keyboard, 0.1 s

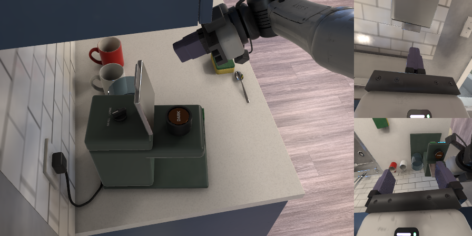R 99 347 651, 0 100 0, 17 0 -98, 94. L 6 443 483, -90 40 -15, 16 0 -99, 0. Camera 1791, -1 80 59, 100 1 0

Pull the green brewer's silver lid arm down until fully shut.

L> a7 f1 s1 j1
